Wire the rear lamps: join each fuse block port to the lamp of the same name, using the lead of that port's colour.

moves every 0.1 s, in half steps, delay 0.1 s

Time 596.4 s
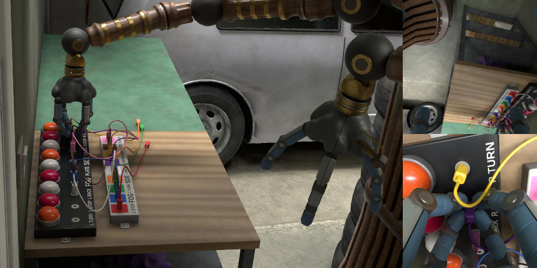C525 R419708685500600494573496432016t500482679i518500679m501517678r482499679e516610720 L571643512491598519465515407195t500610679i610500679m500390679r390500679e670571451

R503510503
R502512501m485483490r520514488
hold
R503512503
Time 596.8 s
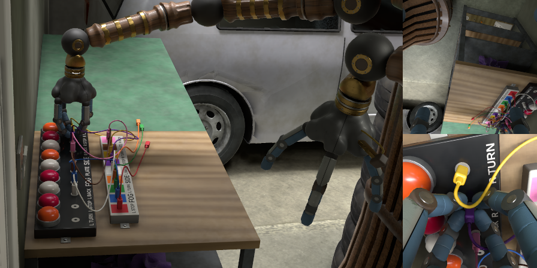C525 R419709685500600494573496432016t500482679i518500679m501517678r482499679e516611720 L571643512491598519465515407195t500610679i610500679m500390679r390500679e670571451

R503514503
Rm484483490
Rr520515488
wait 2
Rm483483490
hold
Rr521516488
R503516503m483484491
hold
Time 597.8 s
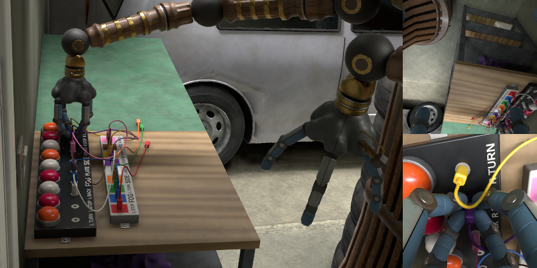C525 R419709685500600494573496432016t500482679i518500679m501517678r482499679e516611719 L571643511491598519465515407195t500610679i610500679m500390679r390500679e670571451

R504516501r521516488e493502487
Rm482483490
R503512503
hold
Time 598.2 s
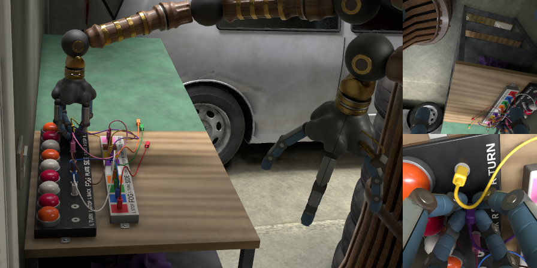C525 R419710685500600494573496432017t500482679i518500679m501519679r482500679e515610719 L571643511491598519465515407195t500610679i610500679m500390679r390500679e670571451

hold
R503508505t500495500i505500500m482488490r515515488
R502506508t500489500i511500500m481495491r508516489
R502504510t500485500i515500500m482502491r501515490
R504502507m483503492r500513491
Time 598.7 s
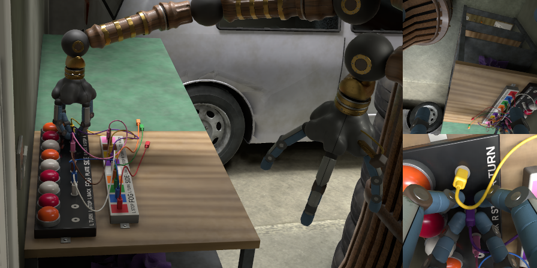C525 R419710687500600494573496432033t500472679i526500679m496524677r476505677e516610720 L570643512491598519465515407195t500610679i610500679m500390679r390500679e670571451

R503498505m487502494r501511493
R503494503t500499500m487500496r502510495
R502490501500500500500m490499497r502506497
R502488501m492499498r502503498
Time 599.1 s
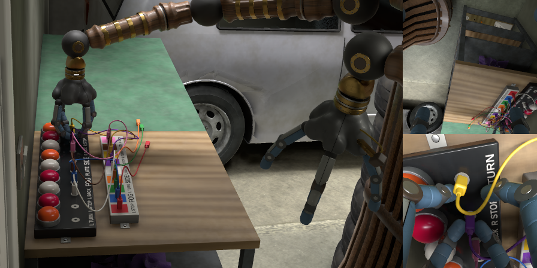C525 R419710688500600495573496432046t500466679i533500679m488532674r470509674e516610720 L571642512491598519465515407195t500610679i610500679m500390679r390500679e670571451

R502486501m495498499r503502499
R502486501m498497500r502501500
Rm501497501r502500501
Rm503496501r501499502
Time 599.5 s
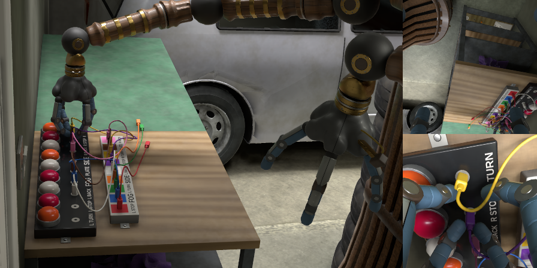C525 R419708688500600495573496432048t500466679i533500679m486534676r470509675e516609721 L571643512491598519465515407195t500610679i610500679m500390679r390500679e670571451

R502498501m504496501r500498502
Rm504497501r499497502
Rm504498501r499497502
Rm504499501r498495502
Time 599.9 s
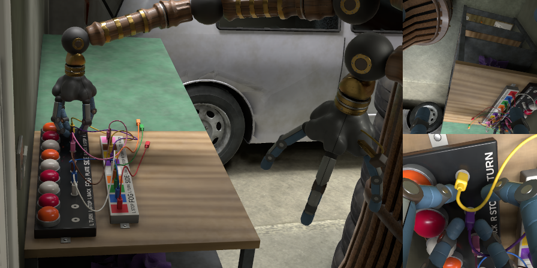C525 R419708688500600495573496432045t500466679i533500679m492531678r469505678e516609721 L571643512491598519465515407195t500610679i610500679m500390679r390500679e670571451

R502500501m508500501r498495501
Rm507502501
R502500501m505503500
Rr499499500
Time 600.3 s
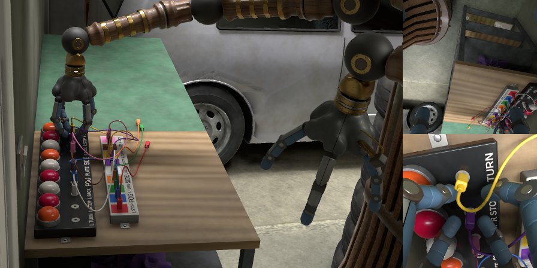C525 R419708688500600495573496432046t500466679i533500679m499532679r467501679e516609721 L571643512491598519465515407195t500610679i610500679m500390679r390500679e670571451

hold
hold
R504486501506500501500
R504472501513498501500
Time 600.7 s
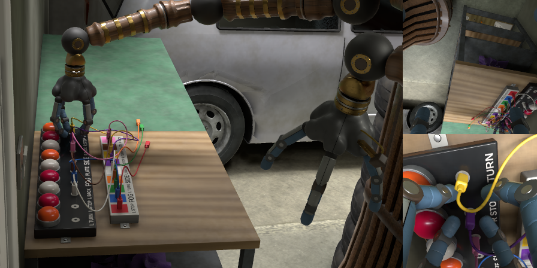C525 R419708688500600496573497432047t500466679i534500679m500533678r466500679e516609721 L571643512491598519465515407195t500610679i610500679m500390679r390500679e670571451

R507446502519496502500
R511424504521496501500e489442498
R521406511523496501500e496428511
R536402520523496501500e504424524
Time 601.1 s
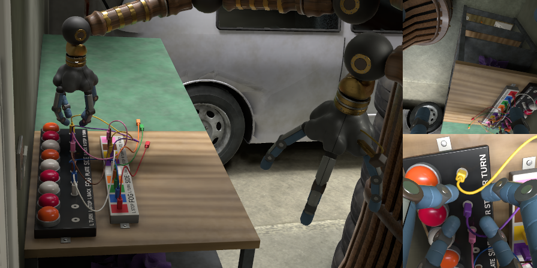C525 R421693690499599512575509435047t500466679i534500679m500534678r466500679e515596724 L571643512491598519465515407195t500610679i610500679m500390679r390500679e670571451

R553412533523496501500
R568430545523498501500
R581460555523498501500
R590486559522496499500e533458550
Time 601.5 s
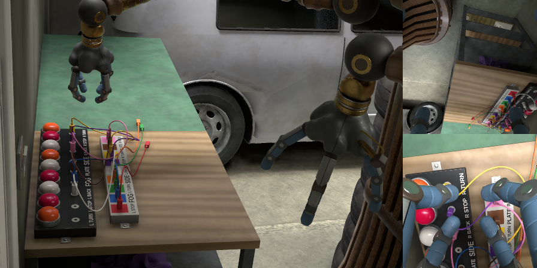C525 R435678699496596529576522439047t500466679i534500679m500534678r466500679e521582736 L571643512491598519465515407195t500610679i610500679m500390679r390500679e670571451

R590510559522496499500
R588528559523496501500
R585546556523496501500
R580558551523498501500e512510518
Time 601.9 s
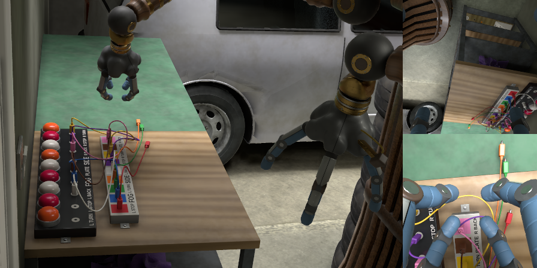C525 R452682710494590543578531445047t500466679i534500679m500534678r466500679e527578744 L571643512491598519465515407195t500610679i610500679m500390679r390500679e670571451

R570570543523498501500e500518502
R558576537523496503500
R543574525523496503500
R528562514521498503500
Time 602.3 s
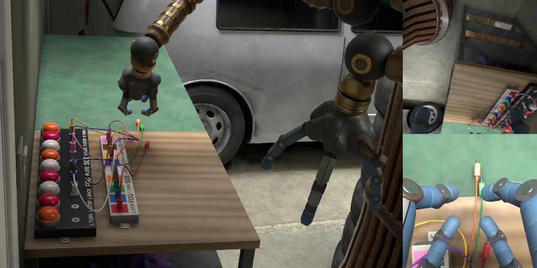C525 R467699720490580559578543455047t500466679i534500679m500534678r466500679e528584746 L571642512491598519465515407195t500610679i610500679m500390679r390500679e670571451

R516546506517498502500
R506528501511498502500
R502510501
R502502501502500500500
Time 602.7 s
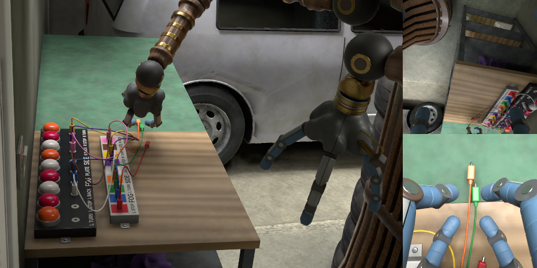C525 R468706721489574566578548460047t500466679i534500679m500534678r466500679e525590742 L571643512491598519465515407195t500610679i610500679m500390679r390500679e670571451

hold
hold
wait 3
R502500500
hold
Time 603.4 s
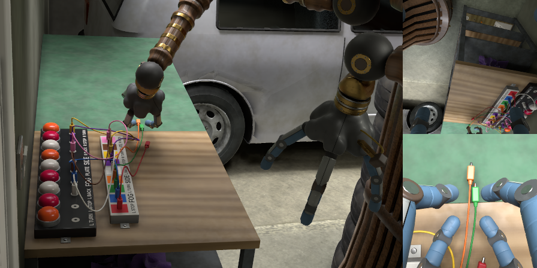C525 R468706721489574566578547460047t500466679i534500679m500534678r466500679e525590742 L571643512491598519465515407195t500610679i610500679m500390679r390500679e670571451

R500498500
hold
hold
R498510533502502501500t500506500i495500500m500496500r505500500
R491524566504504501500
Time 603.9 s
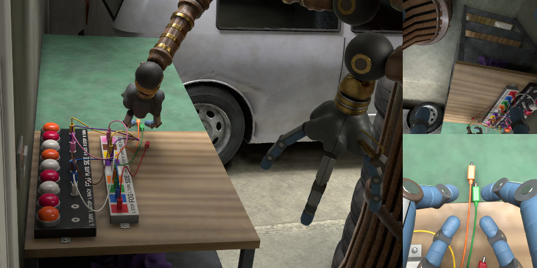C525 R468706722489574566578548460047t500467679i533500679m500534678r466500679e525590742 L571643512491598519465515407195t500610679i610500679m500390679r390500679e670571451

R490532580506504501500t500506500i495500500m500496500r505500500e523540525
R489530575506504501500t500506500i494500500m500496500r505500500e522546522
R495530555t500506500i495500500m500496500r505500500
R497528532t500506500i494500500m500496500r505500500
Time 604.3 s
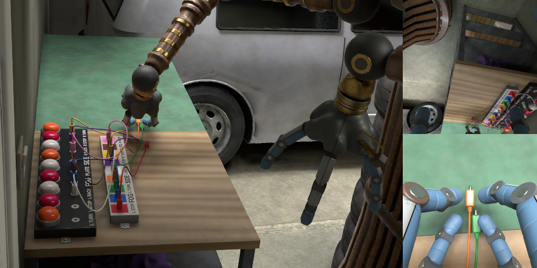C525 R466713738492571570577549459034t500475679i527500679m500529679r473500679e529598747 L571642512491598519465515407195t500610679i610500679m500390679r390500679e670571451

R499520515t500506500i494500500m500496501r506500500
R503512503500500502500t500506500i494500500m500495500r506500500
R502506500t500506499i494500499m499495500r506500499e502516500
R502504500t500506499i494500499m499495500r506501499e507520504
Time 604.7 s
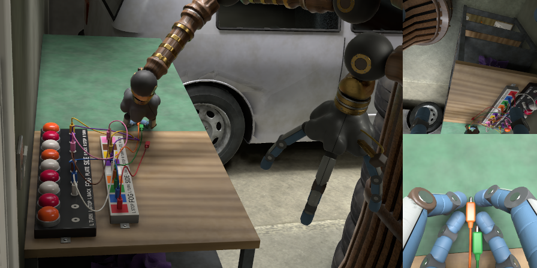C525 R465717740491571570577550459020t500483679i520500679m502522679r479499679e530601747 L571643512491598519465515407195t500610679i610500679m500390679r390500679e670571451

R502502501t500505500i494500500m498501501r500501500
Rt500504500i495500500m498502500
Rt500505500i495500500
Rt500505500i494500500
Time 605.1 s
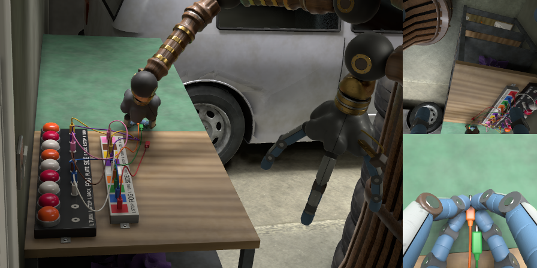C525 R465717741491571570577550459012t500489679i514500679m502521678r481499679e531602748 L571643512491598519465515407195t500610679i610500679m500390679r390500679e670571451

Rt500505500i494500500
Ri493499499
Rt500502498i495499497m498499500r503501499
R502492500494500499500t500500498i498498497r502501499
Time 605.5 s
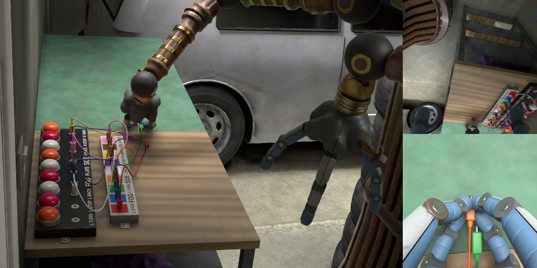C525 R465717741491571570577550459010t500491680i512502681m502521678r481499679e531602748 L571643512491598519465515407195t500610679i610500679m500390679r390500679e670571451

R503476497487502499500t500495499i502498498m498498501r502501500
R504450493481502498500t500492499i505498498m498497500
R505426486475502498500t500492500i505499499m498496500
R508410475472502496500t500495500m498496499r502502499
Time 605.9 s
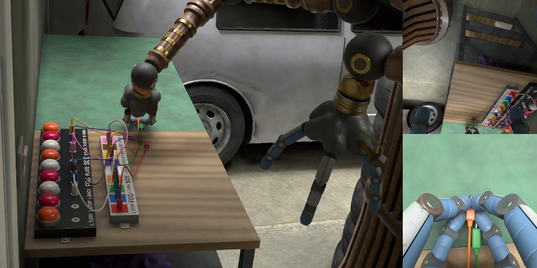C525 R465710739492578562577545454016t500485678i514500679m501521679r481498680e536595755 L570643512491598519465515407195t500610679i610500679m500390679r390500679e670571451

R510404463474502496500m498495499e528440532
R512406448474502496500r503503499e522446522 Le493504498
R514412437472502496500e518456516
R514418429472502496500m497495498
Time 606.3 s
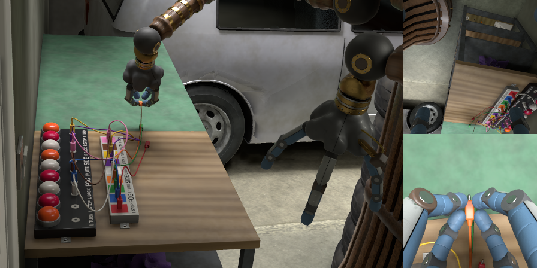C525 R468690729495589546577533445018t500482679i517500679m501520680r480498680e543583761 L571642512491598519465515407195t500610679i610500679m500390679r390500679e670572451

R514428423472502496500r504504498
R513434417474502496500
R510440411474502496500m497495497r505504497
R502446407472502496500r505504497e487498489
